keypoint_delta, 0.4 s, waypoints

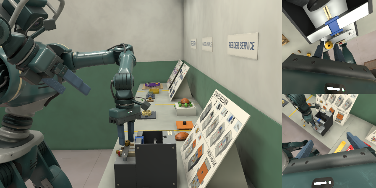R -172 102 658, 58 67 46, 68 -8 -73, 110. L -65 336 932, 0 100 0, -69 0 -72, 32. Base. Camera 1263, -1 18 98, 100 4 0

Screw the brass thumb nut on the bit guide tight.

R500500500 L499500500546501486458500514 B500500500
